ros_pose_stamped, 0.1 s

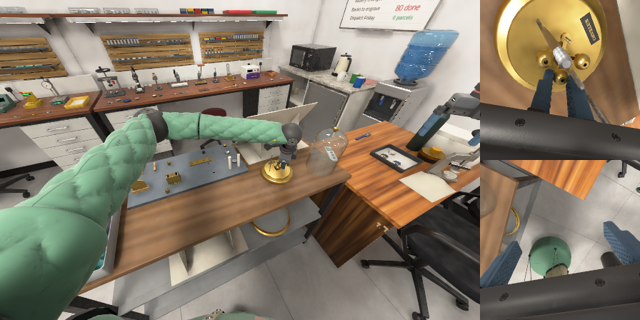R 617 -624 322, 1 0 -100, -40 -91 0, 110. L 731 -172 69, 23 -7 -97, 93 -28 24, 19. Base. Head 4 41. Camera 146 -1 603, 75 5 -66, 7 -100 -1
right_pose: {position: {x: 0.6171, y: -0.6238, z: 0.3220}, orientation: {x: -0.978, y: 0.207, z: -0.003, w: 0.000}}
right_gripper: {position: 0.1100}
left_pose: {position: {x: 0.7305, y: -0.1715, z: 0.0685}, orientation: {x: 0.796, y: 0.593, z: 0.072, w: 0.099}}
left_gripper: {position: 0.0190}
base: {forward: 0.0000, left: 0.0000, turn_left: 0.000}
head: {pan: 0.068, tilt: 0.715}

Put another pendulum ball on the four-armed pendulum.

right_pose: {position: {x: 0.6176, y: -0.6240, z: 0.3217}, orientation: {x: -0.978, y: 0.206, z: -0.003, w: 0.001}}
left_pose: {position: {x: 0.7307, y: -0.1717, z: 0.0681}, orientation: {x: 0.796, y: 0.593, z: 0.071, w: 0.099}}
left_gripper: {position: 0.0340}
